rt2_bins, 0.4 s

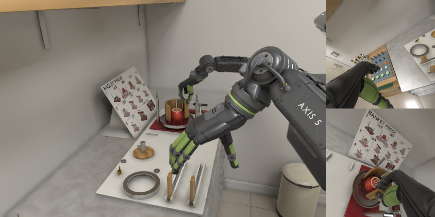R 455 -499 163, 0 0 -100, 86 -51 0, 5, tips 14 36 125, 24 56 126, 6 57 125, -10 42 56, -22 42 51. L 405 247 318, 0 -1 -100, -100 -1 0, 96, tips 15 12 123, 21 -106 124, 4 -106 125, -13 -107 122, -28 -104 102. Base. Camera 436 693 626, 10 -92 -39, -99 -10 -4

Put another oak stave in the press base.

0 128 129 128 128 128 128 255 128 128 128 128 128 128 128 128 128 128 128 128 128 128 128 128 128 128 128 128 128 0 128 128 128 128 128 128 128 128 128 128 128 128 128 128 128 128 128 128
